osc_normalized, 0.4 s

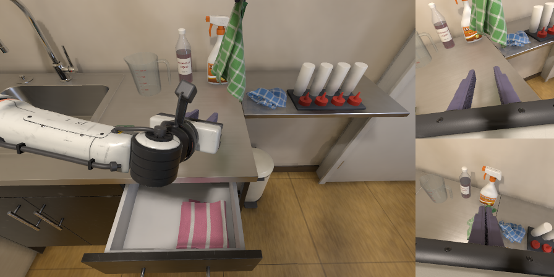R 681 -73 1289, 75 15 -64, 20 -98 1, 2. L 533 8 1058, 87 -24 -44, -26 -97 0, 39. Base. Head 0 46. Camera 151 0 1371, 70 0 -72, 0 -100 0

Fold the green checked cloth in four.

[0.000, 0.000, 0.000, 0.000, 0.000, 0.000, 0.94, 0.195, -0.114, 0.132, -0.025, -0.120, 0.150, 0.43, 0.000, 0.000, 0.000, 0.000, 0.000]
